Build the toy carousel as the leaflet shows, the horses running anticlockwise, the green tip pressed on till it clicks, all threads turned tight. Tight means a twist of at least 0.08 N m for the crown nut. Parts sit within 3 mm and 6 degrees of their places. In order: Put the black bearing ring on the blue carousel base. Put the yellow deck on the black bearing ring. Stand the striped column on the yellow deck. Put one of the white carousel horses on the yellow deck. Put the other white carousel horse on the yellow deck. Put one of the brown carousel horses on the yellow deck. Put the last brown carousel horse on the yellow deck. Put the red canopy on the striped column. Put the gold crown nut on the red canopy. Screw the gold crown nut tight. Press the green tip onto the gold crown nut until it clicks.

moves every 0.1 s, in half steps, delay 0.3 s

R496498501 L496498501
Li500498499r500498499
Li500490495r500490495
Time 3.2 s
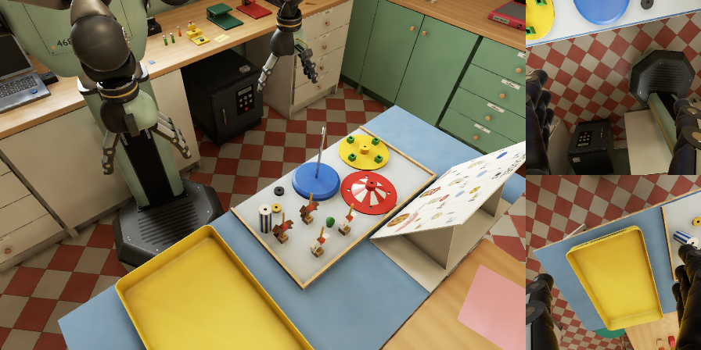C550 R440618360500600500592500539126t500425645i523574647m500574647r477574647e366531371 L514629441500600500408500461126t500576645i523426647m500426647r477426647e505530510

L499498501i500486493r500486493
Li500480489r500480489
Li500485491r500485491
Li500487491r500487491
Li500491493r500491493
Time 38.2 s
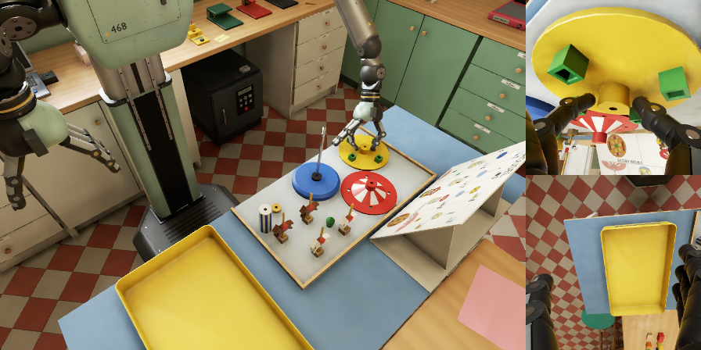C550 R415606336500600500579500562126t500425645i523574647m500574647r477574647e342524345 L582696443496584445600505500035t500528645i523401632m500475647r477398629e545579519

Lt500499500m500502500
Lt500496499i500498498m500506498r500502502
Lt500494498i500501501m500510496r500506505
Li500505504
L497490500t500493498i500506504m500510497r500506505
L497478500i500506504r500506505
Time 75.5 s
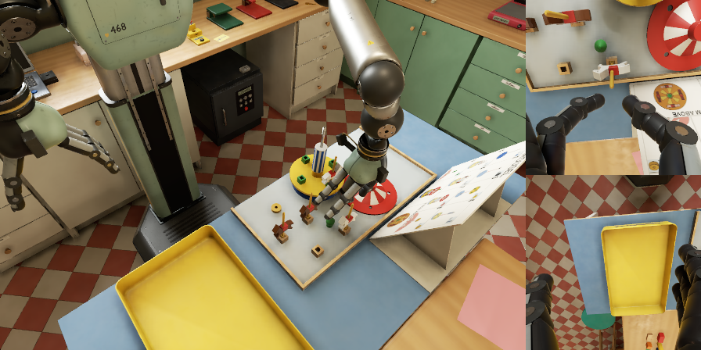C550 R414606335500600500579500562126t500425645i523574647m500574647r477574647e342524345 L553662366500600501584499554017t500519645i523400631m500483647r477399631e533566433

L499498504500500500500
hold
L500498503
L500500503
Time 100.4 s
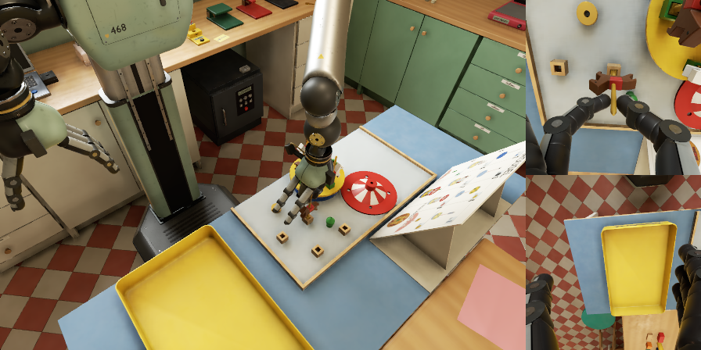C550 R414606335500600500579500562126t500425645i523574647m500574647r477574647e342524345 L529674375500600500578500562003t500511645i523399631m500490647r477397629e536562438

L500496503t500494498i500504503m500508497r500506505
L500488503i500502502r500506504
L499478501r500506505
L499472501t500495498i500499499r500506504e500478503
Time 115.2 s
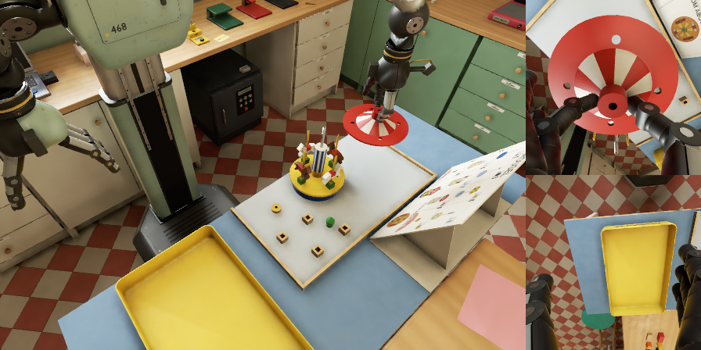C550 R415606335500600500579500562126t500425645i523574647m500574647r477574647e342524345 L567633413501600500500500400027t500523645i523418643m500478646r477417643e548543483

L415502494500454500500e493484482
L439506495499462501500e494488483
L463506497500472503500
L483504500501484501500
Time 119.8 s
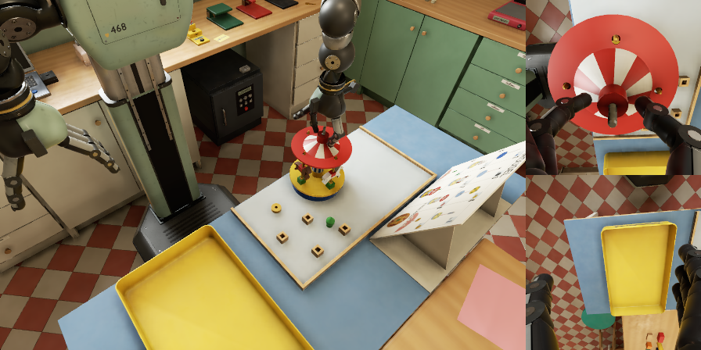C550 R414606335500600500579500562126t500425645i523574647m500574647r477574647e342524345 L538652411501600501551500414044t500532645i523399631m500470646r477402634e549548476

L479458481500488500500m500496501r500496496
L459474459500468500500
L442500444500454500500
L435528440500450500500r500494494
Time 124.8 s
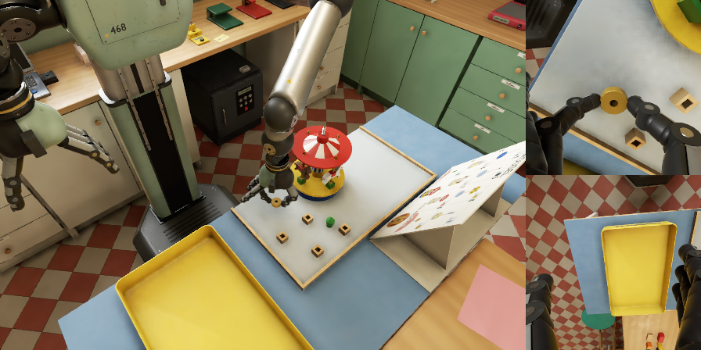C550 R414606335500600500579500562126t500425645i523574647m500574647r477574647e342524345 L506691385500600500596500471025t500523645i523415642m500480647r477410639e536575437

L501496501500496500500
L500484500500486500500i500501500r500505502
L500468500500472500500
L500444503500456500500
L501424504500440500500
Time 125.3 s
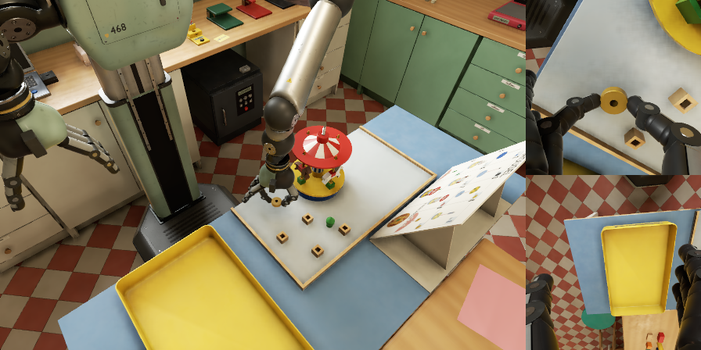C550 R414606335500600500579500562126t500425645i523574647m500574647r477574647e342524345 L507690385500600500596500473025t500523645i523417643m500480647r477414641e536574438

L508406506500430500500
L513396510500424500500e517452528
L518396513500422500500e513432527
L524400519501420501500e507420527
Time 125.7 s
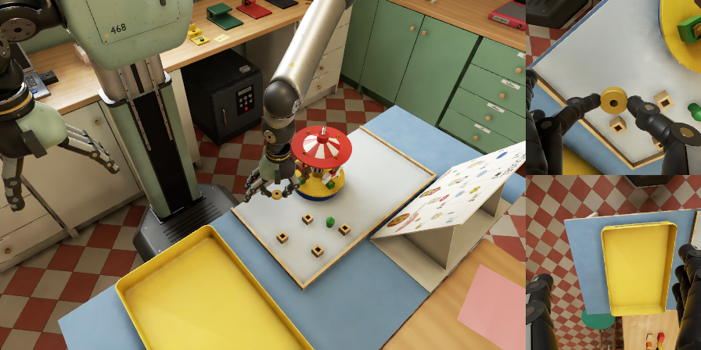C550 R414606335500600500579500562126t500425645i523574647m500574647r477574647e342524345 L507677385500600499599500510025t500523645i523418643m500480647r477418643e539569442

L528410526501420501500e507426535
L534416529500420500500e507426544
L539430534500420500500e508446548
L545438537501420501500e508450554
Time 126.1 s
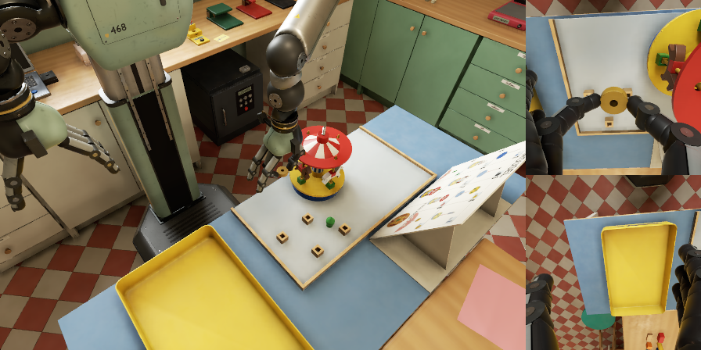C550 R414606335500600500579500562126t500425645i523574647m500574647r477574647e342524345 L512655388500600499577500564025t500523645i523418643m500480647r477418642e542553450

L548450543501420501500e508466554
L551460546500420500500e512484558
L553474549500422500500e511488557
L553484549500422500500e508486554
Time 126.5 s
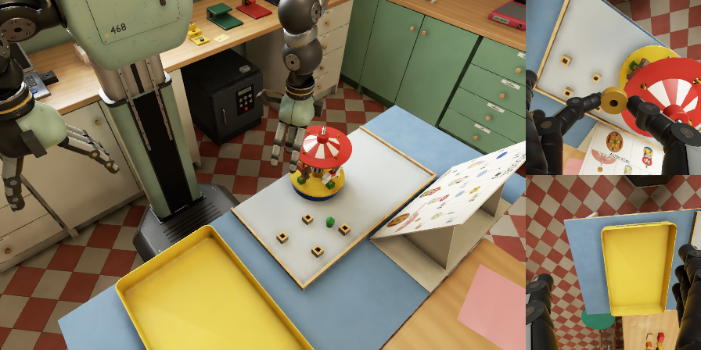C550 R414606335500600500579500562126t500425645i523574647m500574647r477574647e342524345 L521640395500600499526501597025t500523645i523418643m500480647r477418642e544542463

L551496549500422500500e511502554
L545506543500428500500e511514545
L531510529500444500500
L515508516500460500500
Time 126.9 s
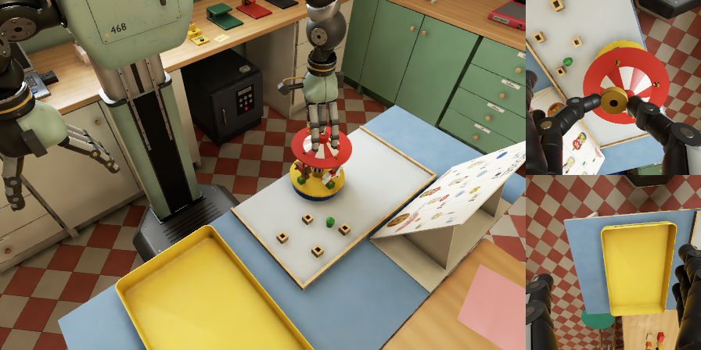C550 R414606335500600500579500562126t500425645i523574647m500574647r477574647e342524345 L532635405501600499466502594025t500523645i523418643m500480647r477418642e547540476

L504504507500480500500
hold
L499500501
hold
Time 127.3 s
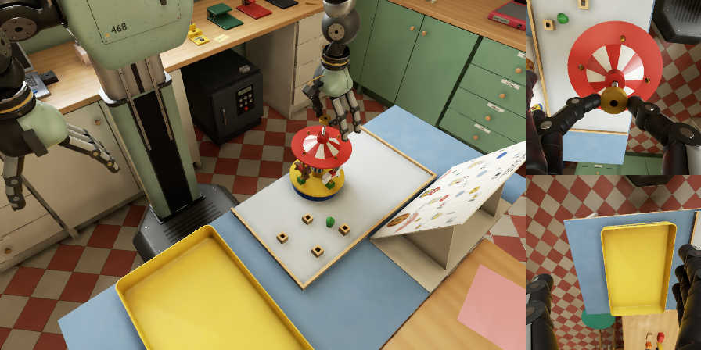C550 R415606335500600500579500562126t500425645i523574647m500574647r477574647e342524345 L538637411501600499433501575025t500523645i523418643m500480647r477418642e548543481

hold
L497508503
L497518503
L499518504
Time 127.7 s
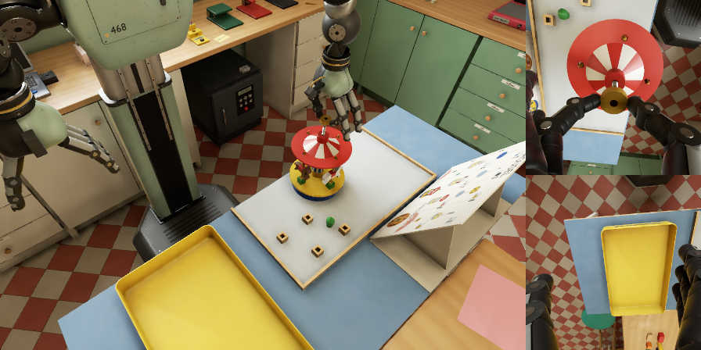C550 R414606335500600500579500562126t500425645i523574647m500574647r477574647e342524345 L538637411501600499433501574025t500523645i523418643m500480647r477418642e548543481

L500512503
L500508503
L499506501499498499500
hold
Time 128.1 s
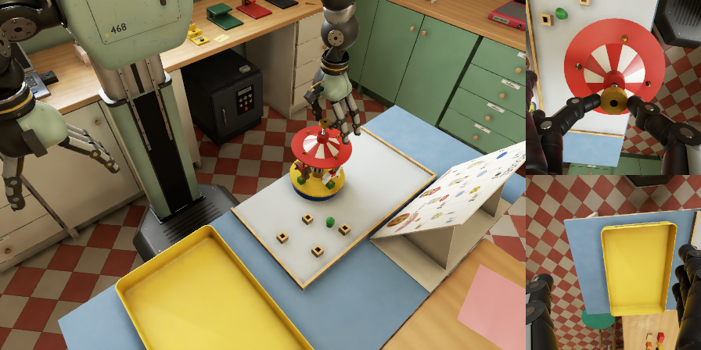C550 R414606335500600500579500562126t500425645i523574647m500574647r477574647e342524345 L538641411501600499433501574025t500523645i523418643m500480647r477418642e549545480

L499500501500500500500
hold
hold
L499506501
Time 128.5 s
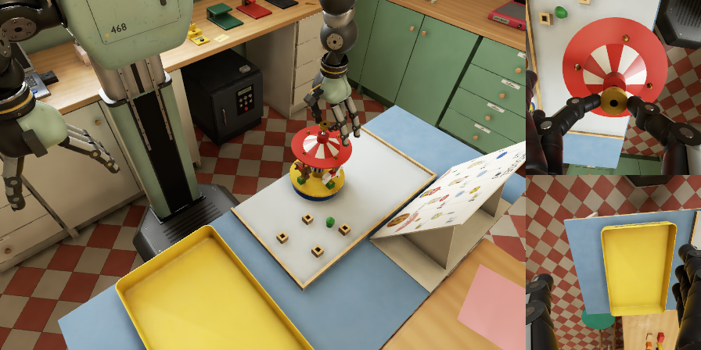C550 R414606335500600500579500562126t500425645i523574647m500574647r477574647e342524345 L538642411501600498433502574025t500523645i523418643m500480647r477418642e549545480

L499516501
L497520503
L497518503500504500500
L499510501500528500500
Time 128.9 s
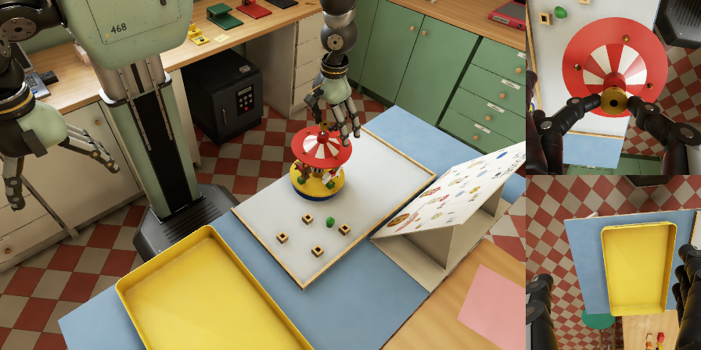C550 R414606335500600500579500562126t500425645i523574647m500574647r477574647e342524345 L538643411501600499433502574025t500523645i523418643m500480647r477418642e549546480

L499502501500558500500e496490490
L497500500500584500500
L497500500501602499500
L499498501501610499500e496486490
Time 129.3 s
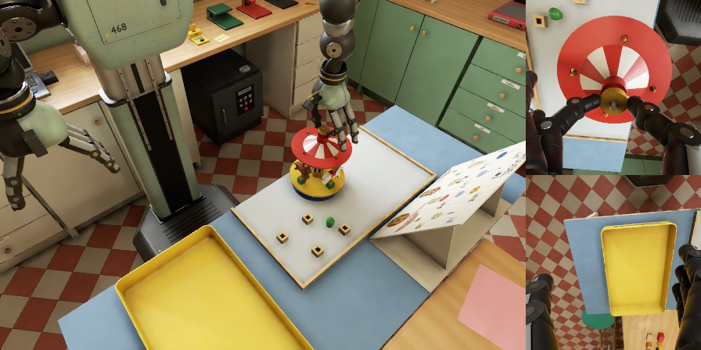C550 R415606335500600500579500562126t500425645i523574647m500574647r477574647e342524345 L538646411501600499445501583025t500523645i523418643m500480647r477418642e549546479

L497498500500610500500
L497500500500610500500
L496500501500610500500e500504494
L497500503500610500500
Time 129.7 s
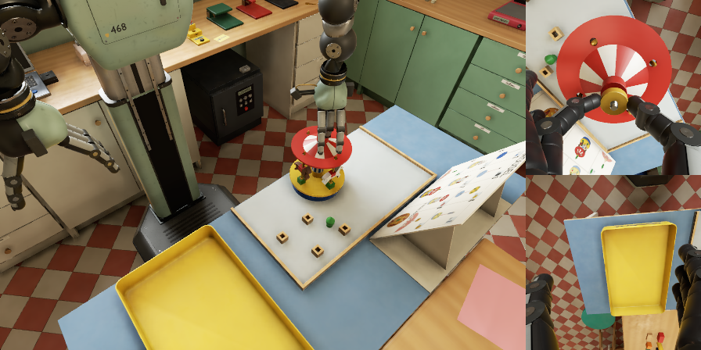C550 R414606335500600500579500562126t500425645i523574647m500574647r477574647e342524345 L538646411501600499517501598025t500523645i523418643m500480647r477418642e548544478

L499500501500608500500
L497500503501610499500e500504494
L497500503500610500500
L497500503500608500500
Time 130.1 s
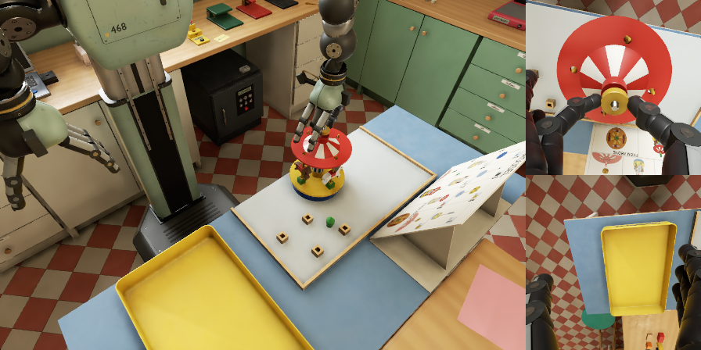C550 R415606335500600500579500562126t500425645i523574647m500574647r477574647e342524345 L538647411500600499585500553024t500523645i523418643m500481647r477418642e548543478

L497498503500610500500e500500494
L497498503500610500500
L499500501500610500500
L499500501499610499500
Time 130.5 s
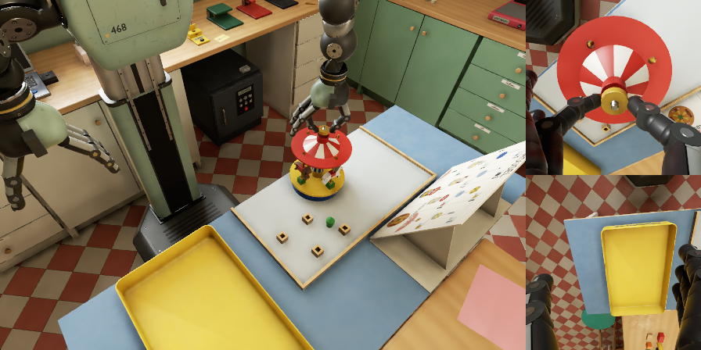C550 R414606335500600500579500562126t500425645i523574647m500574647r477574647e342524345 L538647411500600500596500473024t500523645i523418643m500481646r477418642e548544478

L499500501499610499500e503510500
L499498501500610500500
L500500503500610500500
L499500501500610500500
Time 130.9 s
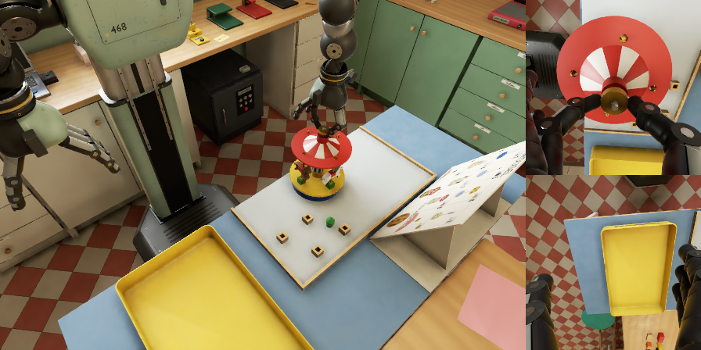C550 R414606335500600500579500562126t500425645i523574647m500574647r477574647e342524345 L538647411500600500545500411024t500523645i523418643m500481647r477418642e548544478

L499498501500608500500e503508500
L499500501500608500500
L500500503499610501500
L499498501499612501500e500504497
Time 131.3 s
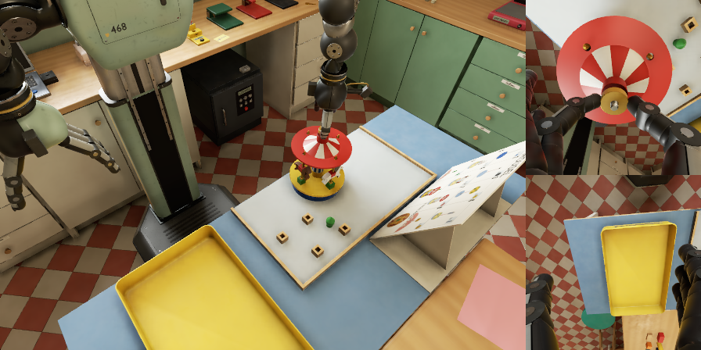C550 R414606335500600500579500562126t500425645i523574647m500574647r477574647e342524345 L538647411500600500464500407025t500523645i523418643m500480647r477418642e548544478

L499500501499606499500
L499500501499592499500
L499498501500572500500
L499498501500542500500
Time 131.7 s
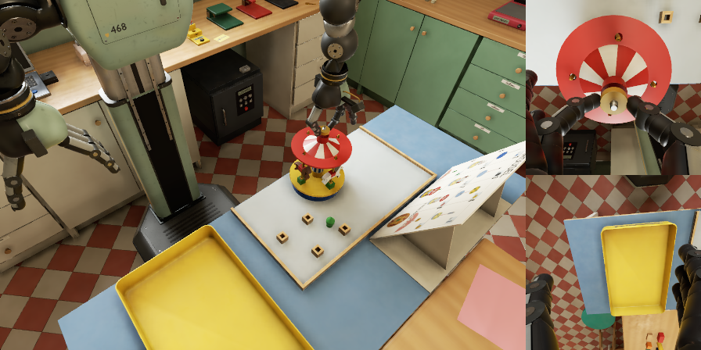C550 R414606335500600500579500562126t500425645i523574647m500574647r477574647e342524345 L538647411500600500407500463025t500523645i523418643m500480647r477418642e548544478

Lt500495499m500509497r500500501
hold
hold
L499500501t500498500i500501500m500506498r500499500
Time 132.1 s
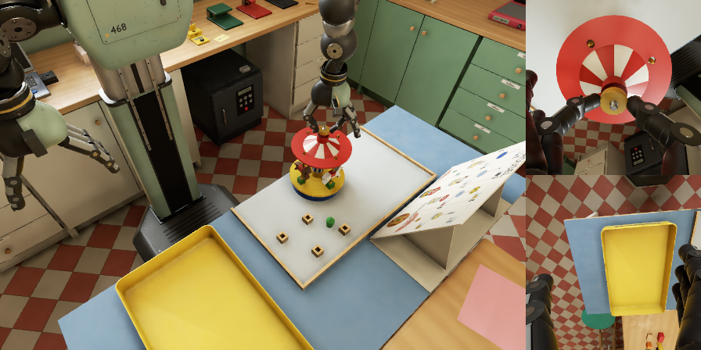C550 R414606335500600500579500562126t500425645i523574647m500574647r477574647e342524345 L538647411500600500400500507025t500523645i523418643m500480647r477418642e548543478

Lt500511504i500503501m500492502r500494496
Lt500532506i500505503m500473506r500488493
Lt500541502i500506503m500454502r500487491
Lt500541497i500506503m500460499r500488491
Lt500529494m500474495r500492493
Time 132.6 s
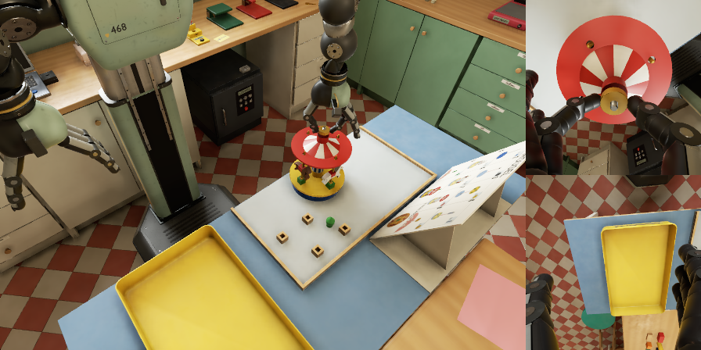C550 R414606335500600500579500562126t500425645i523574647m500574647r477574647e342524345 L538647411500600500400500507033t500528647i523420643m500477648r477414641e548543478

Lm500485496r500491492
Lt500506498r500492493
Lt500504498r500496496
L499498504500484500500t500499499i500504500m500503499r500497497
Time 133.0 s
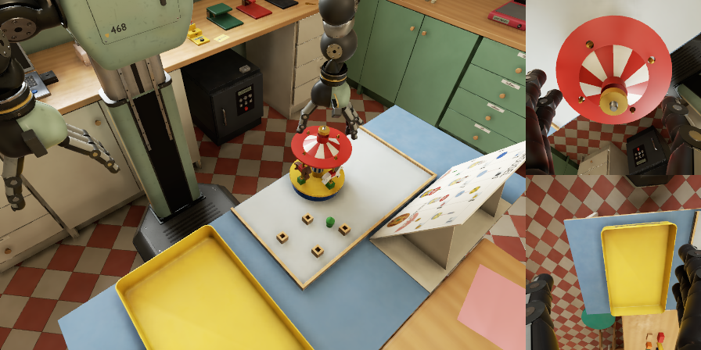C550 R414606335500600500579500562126t500425645i523574647m500574647r477574647e342524345 L538647411500600500400500507119t500570647i523425646m500432649r477403634e548543478

L499498510500458500500t500495499i500507500m500507499
L497498511500430500500t500491500i500509500m500510500
L494498506500406500500t500490500i500510500m500510500
L493498501500394500500t500491500i500510500m500510500e503510497
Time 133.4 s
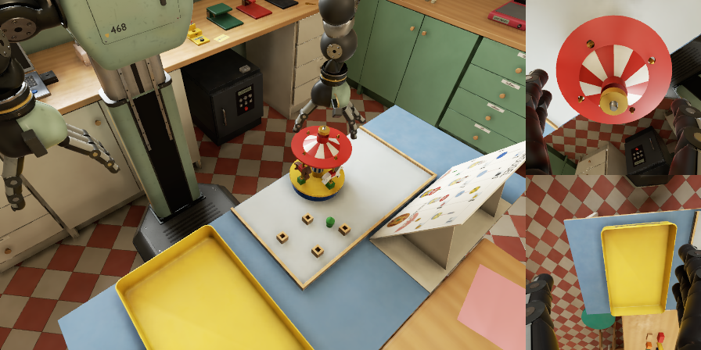C550 R414606335500600500579500562126t500425645i523574647m500574647r477574647e342524345 L538647412500600500400500497125t500573645i523429647m500429647r477401632e548544479

L494500500500392500500t500492500i500511500m500511500
L494500497500390500500t500494500i500511500m500511500
L496498496500390500500t500494500i500511500m500511500
L497498497500390500500t500494500i500511500m500511500e500508492
